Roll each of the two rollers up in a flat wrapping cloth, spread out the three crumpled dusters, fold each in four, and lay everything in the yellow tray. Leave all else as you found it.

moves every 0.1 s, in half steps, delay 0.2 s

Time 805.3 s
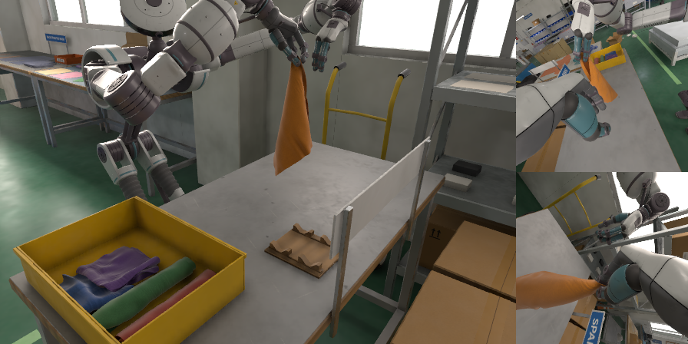C525 R526545551547580463563499578000t521549653i532561655m506560653e408564501 L552557606487599505540500592032t521468653i530416654m506415654e525538720

R500500498495492495500
R500500498498496498500
hold
R500500500
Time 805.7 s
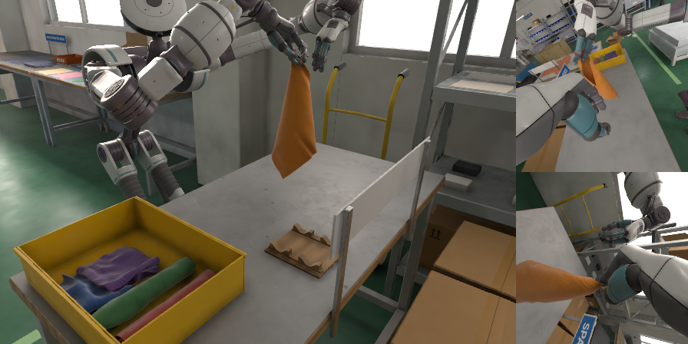C525 R526545550555575463555500583000t521549653i532561655m506560653e406567500 L552557606487599505540500592032t521468653i530416654m506415654e525538720

hold
hold
hold
hold
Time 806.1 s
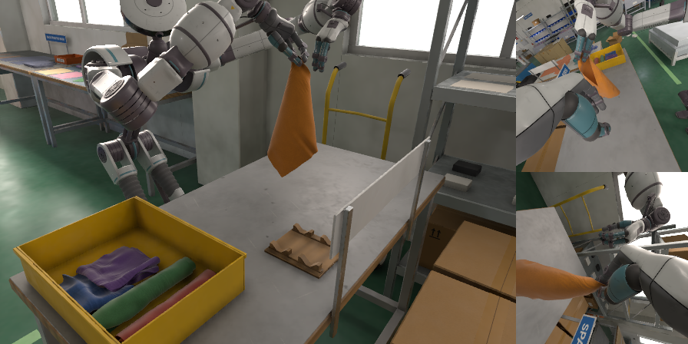C525 R526545550556575464555500584000t521549653i532561655m506560653e406567500 L552557606487599505540500592032t521468653i530416654m506415654e525538720

Le505514497
Re496494497 Le509528495
Le514538488
Le514542488
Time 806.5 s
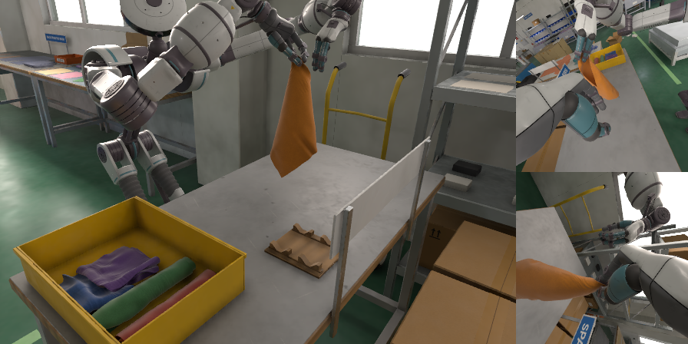C525 R526545550556575464555500584000t521549653i532561655m506560653e406567500 L552557606487599505540500592032t521468653i530416654m506415654e526539720

Le514544484
Le512540486
Le513540482
Le510540483
